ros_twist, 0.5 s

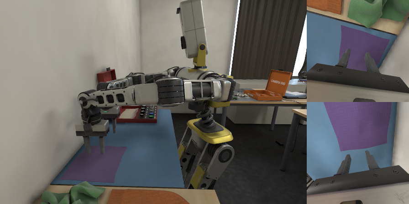R 515 13 98, -1 0 -100, 96 -29 -1, 44. L 569 185 99, -1 0 -100, 96 -30 0, 44. Base. Camera 503 804 466, -25 -93 -28, -96 26 0

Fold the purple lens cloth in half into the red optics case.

right_twist: {linear: {x: 0.043, y: 0.020, z: -0.066}, angular: {x: 0.00, y: 0.00, z: -0.01}}
right_gripper: {position: 0.044}
left_twist: {linear: {x: 0.052, y: 0.017, z: -0.068}, angular: {x: 0.00, y: 0.00, z: -0.01}}
left_gripper: {position: 0.044}
cmd_vel: {linear: {x: 0.000, y: 0.000}, angular: {z: 0.000}}
